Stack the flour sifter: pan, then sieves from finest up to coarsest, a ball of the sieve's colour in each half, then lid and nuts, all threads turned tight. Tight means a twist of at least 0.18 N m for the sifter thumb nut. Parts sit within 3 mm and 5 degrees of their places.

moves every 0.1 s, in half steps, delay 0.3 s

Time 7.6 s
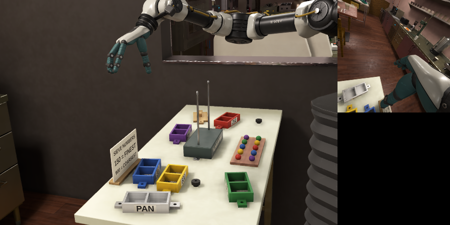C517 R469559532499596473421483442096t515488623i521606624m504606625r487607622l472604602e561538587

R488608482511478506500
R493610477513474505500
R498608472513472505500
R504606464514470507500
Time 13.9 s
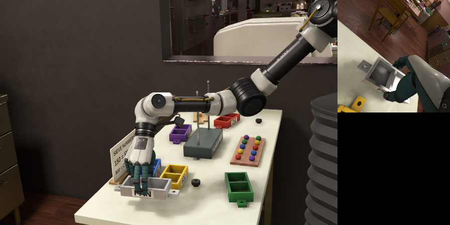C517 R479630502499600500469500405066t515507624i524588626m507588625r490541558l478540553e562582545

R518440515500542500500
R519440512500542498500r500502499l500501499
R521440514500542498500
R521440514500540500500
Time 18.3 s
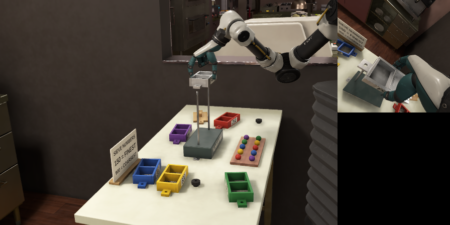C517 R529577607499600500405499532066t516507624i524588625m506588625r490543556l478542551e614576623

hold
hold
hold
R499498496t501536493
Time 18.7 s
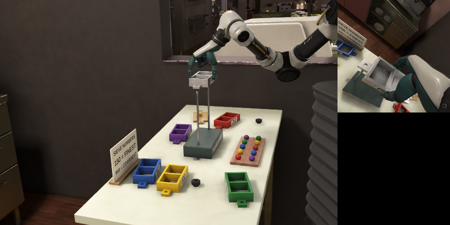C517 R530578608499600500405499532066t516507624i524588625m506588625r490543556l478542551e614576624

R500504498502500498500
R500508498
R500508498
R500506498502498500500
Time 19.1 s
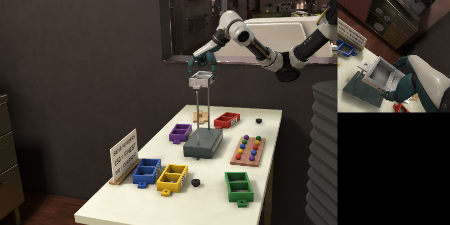C517 R529578608500600500405500532066t515507624i524588625m506588625r490543556l478542551e614576623

R500508498
R499508496
R501508496
R501508496
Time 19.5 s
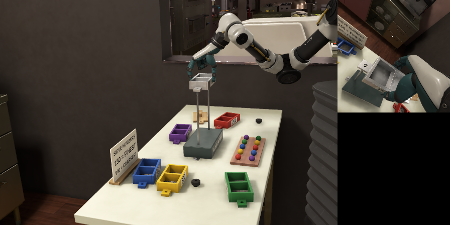C517 R529581608501600501405500531066t515507624i524588625m506588625r490543556l478542551e615578622

R502510498
R502508498
R502508498
R499508496
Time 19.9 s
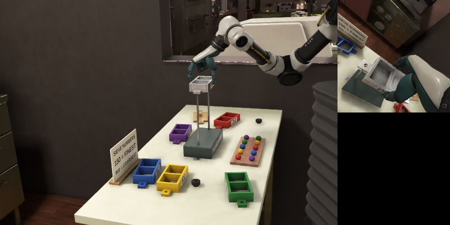C517 R529583608501600501405500532066t515507624i524588625m506588625r490543556l478542551e616579621

R501510496
R501494496
hold
hold
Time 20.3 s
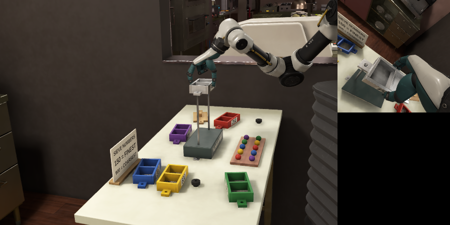C517 R529585608500600501405500532066t514507624i523588625m506588625r490543556l478542551e617580621

hold
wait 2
R500496498502500500500
R500500498503502497500
R499506496505504497500
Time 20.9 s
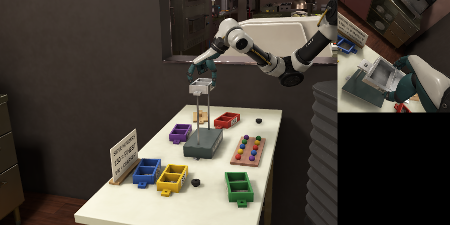C517 R529584608501600501405500532066t514507624i523588625m506588625r490543556l478542551e617580621

R499508494505504497500
hold
R502498498t504537493i499481499
hold
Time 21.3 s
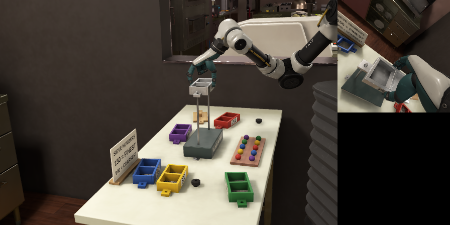C517 R529586608502600503406501533066t514507624i524588625m506588625r490543556l478542551e614583615

hold
hold
hold
R502520498
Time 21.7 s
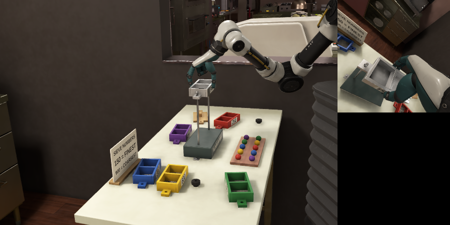C517 R529586608503600504406501534066t515507624i524588625m507588625r490543556l478542551e614584615

R502546498
R502574498
R502586498
R502596498
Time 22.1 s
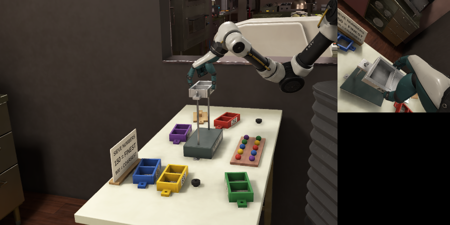C517 R529591608503600504406502534066t515507624i524588625m507588625r490543556l478542551e617585614

R502598498
R502598498
R502596498
R502588498
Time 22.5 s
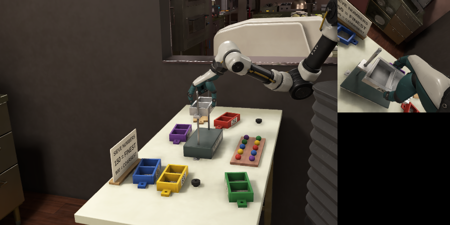C517 R529610608503600504406502534066t515507624i524588625m507588625r490543556l478542551e625591608

R502578498
R503554497
R503530497
R502510498
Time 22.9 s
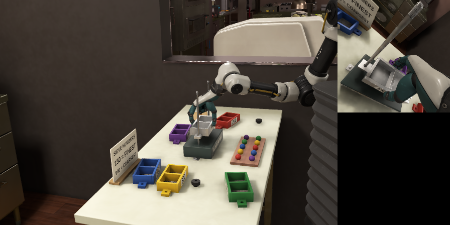C517 R529629608503600504406502534066t515507624i524588625m507588625r490543556l478542551e630596601

hold
hold
hold
hold
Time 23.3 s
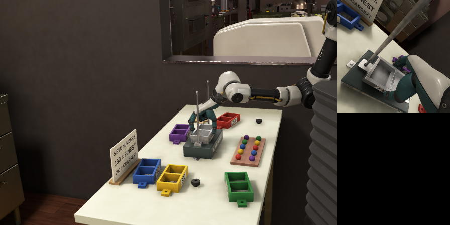C517 R529633608503600504406501534066t515507624i524588625m507588625r490543556l478542551e631597600

hold
R502496500
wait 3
Rt501519499i499490500m499490499
Rt501500500i500499500m500499500
Rt500498500i500502500m500502500
Rt500496500i500504500m500504500
Rt500489499i500510500m500510500r500499502l500499501
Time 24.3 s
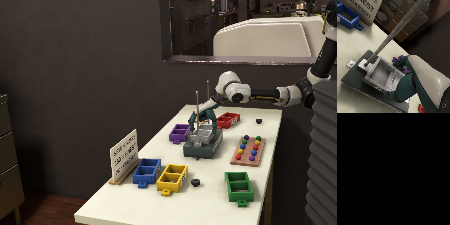C517 R529633608503600504406501534068t515506624i524588625m507589625r490543556l478542551e631596600

Rt500488499i499510500m500513499r500496504l501498505
Rt500492500i500506500m500506500r500499505l500499503
Rt500498501i500501500r500499503l501498506
R500490498t500502501i500499500m500497500r500501505
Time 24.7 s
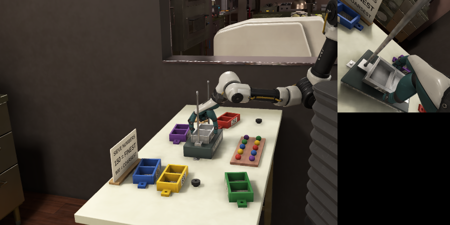C517 R530633608503600504406501534087t515496624i524598625m507598625r490542558l478541552e631596600

R500474498i500499500
R496456501l500500502
R489448506502500500500r500500502
R476440520505504497500
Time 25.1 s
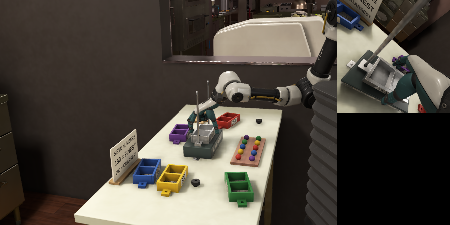C517 R529632608503600504406501534089t515495625i524599625m507599625r490541563l479539558e630596601

R458434534511508494500
R446434551516508490500r500499501
R440442564520508489500
R441458574522506489500
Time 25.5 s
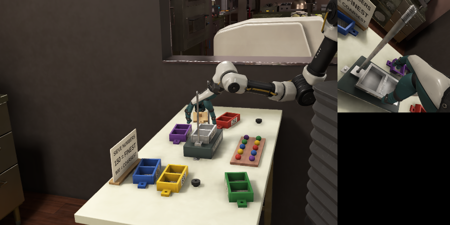C517 R525620612505600508407502536088t515495625i524599625m507598625r490541565l478539559e622593603

R440474581524504487500
R445494586526500486500
R451514586526494486500
R462538578524490489500
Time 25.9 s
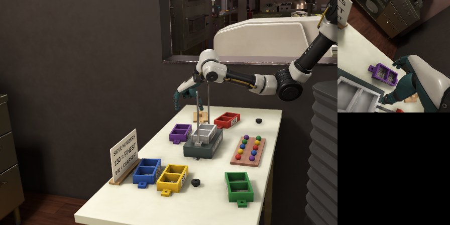C517 R513612627514597521409504541088t515495625i524599625m507598625r490540566l478539559e605587601

R476556567522488489500
R494572546521486491500
R509582523519484494500
R519578502515486495500
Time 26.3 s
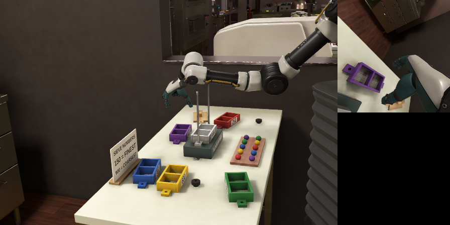C517 R504618644522590537407507537088t515495625i524599625m507598625r490540566l478539559e594580599

R521562491511490495500
R514536489508494498500
R507514492
hold
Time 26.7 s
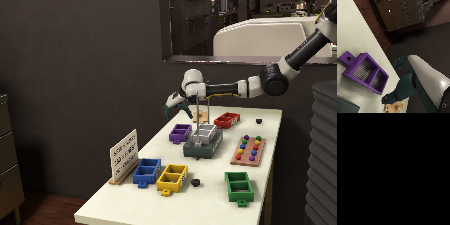C517 R507633647522585548405508529088t515495625i524599625m507598625r490540566l478539559e596583596

hold
hold
R502518498t500503500i500498500m500498500
R502538498498498500500t500514502i499492501m499492500r500500498l501500499
R503548497t500505501i500497501m500496501r499500500l501500500
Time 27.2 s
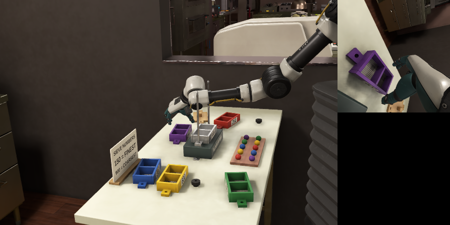C517 R507636647522584550404508528088t515495625i524599625m507598625r490540566l478539559e597584595

R502540500t500498499i500501500m500501500l500500501
R502522498i500503499r500500501l500500501
hold
R504496499
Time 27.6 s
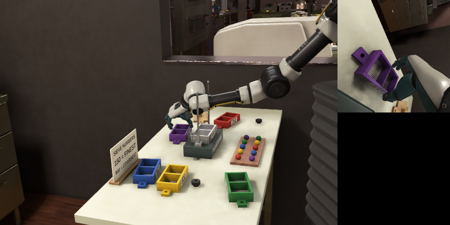C517 R507644647521585549404508528075t515503626i524594626m506593626r490540565l479539559e594583593

R504496499
hold
hold
hold
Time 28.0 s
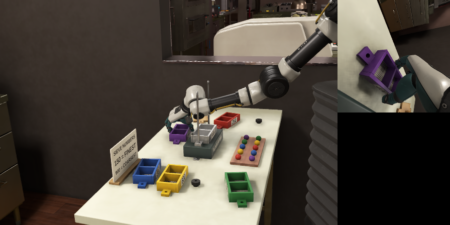C517 R507646647521585549404508528084t515497624i523596625m507597625r490540566l479539560e594583593

R502494500
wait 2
Rt500506500i500494500m500495500
hold
Rt500506500i500494500m500495500
Rt500506500i500494500m500495500
Rt500506500i500494500m500495500
Rt500501500i500499500m500495500
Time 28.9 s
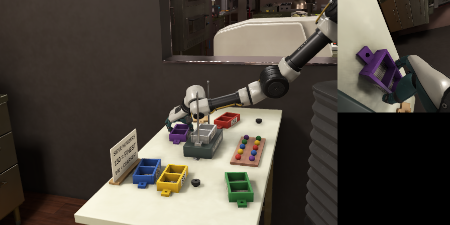C517 R507646647521585549404508528074t515502624i523591625m506592625r490540566l479539560e594583593

Rt500506500i500497500m500498500
Rt501520499i500491500m500493499r500500498l500500498
Rt502532497i499485500m500487498r500500497
Rt502535496i499482500m499485498l501500497
R502488500t502535495i499481499m499483497r500500497
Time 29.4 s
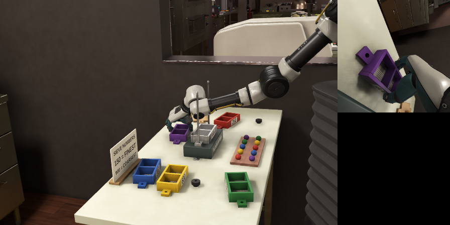C517 R507646647521585549404508528069t515505624i524589625m506589625r490540566l479539559e594583593

R500476500r500500497l501501498
R489458506r500500497l501500498
R470442515500498502500r500500497l500500498
R456424516500490502500
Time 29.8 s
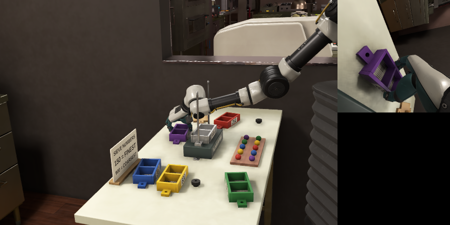C517 R507644647521585549404508528067t515506625i524588625m506588625r490540562l479539556e594583594

R453410510500478500500r500501497l500500498
R460396494500468500500
R474390477500464500500
R493396457500464500500t501534494r499501498l500501499
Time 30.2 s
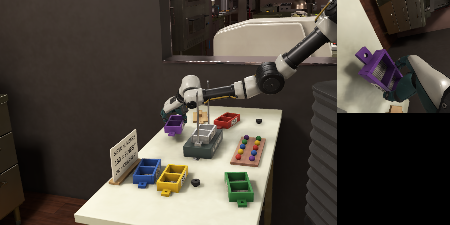C517 R499631650517585550402508521067t515506625i524588625m506588625r491540559l479540554e590578596

R506400441500464500500
R509410428500466500500
R508418423500472500500r500502499l500501499
R505432429500478500500
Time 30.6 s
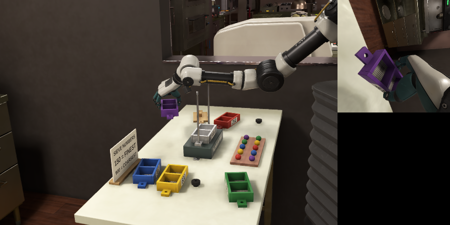C517 R495611643504584553400508496067t515507624i524588625m506588625r490541557l479540552e593579601

R502450444500486500500
R500470463
R500484482
hold
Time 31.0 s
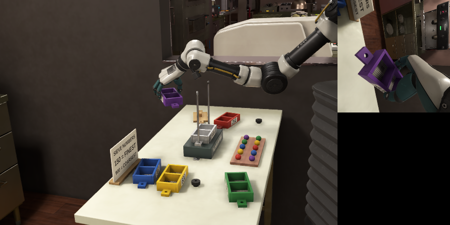C517 R496598630495584554402507479067t515507624i524588625m506588625r490543556l478541551e595581599

hold
hold
B500501501
B499507509
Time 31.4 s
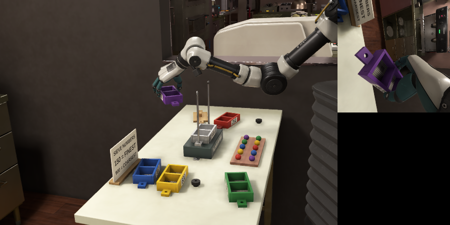C517 R495596628495584554403507479067t515507624i524588625m506588625r490543556l478541551e594581598

B497518524
R502492491500500500500 B495531540
B493542553
B492550563
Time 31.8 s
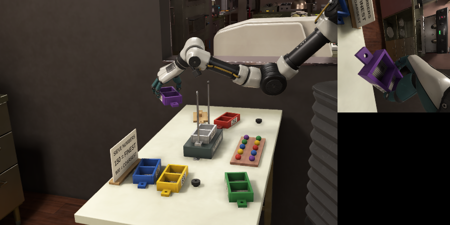C517 R493597621493585553403507476067t515507624i524588625m506588625r490543556l478541551e593581593

B491553567
B491552566
B492547561
B493540552
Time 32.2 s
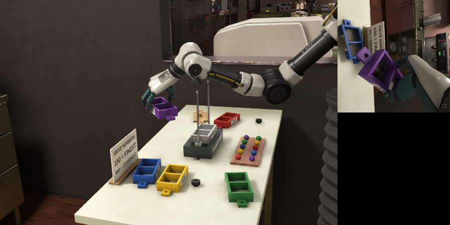C517 R486596568484584551409508459067t515507624i524588625m506588625r490543556l478541551e588581561

B495530539
B497518523
hold
hold
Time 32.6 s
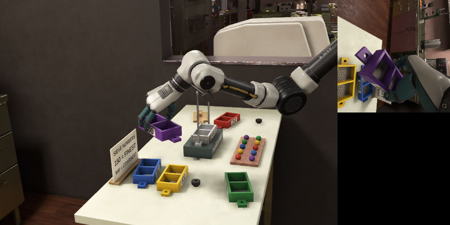C517 R488596524476584548417508445067t515507624i524588625m506588625r490543556l478541551e590580534

hold
hold
hold
hold
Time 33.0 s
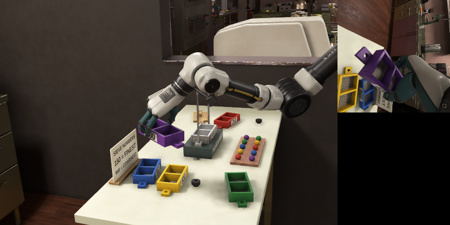C517 R487597522475585547418508444067t515507624i524588625m506588625r490543556l478541551e590580531

hold
hold
hold
R501518487500494500500
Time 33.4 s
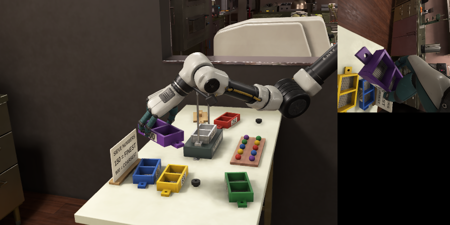C517 R488596521475584548418507444067t515507624i524588625m506588625r490543556l478541551e590581531

R500544473500486500500
R499574459500478500500
R498592451500470500500
R499602447500462500500t503534495i498481499m500483498
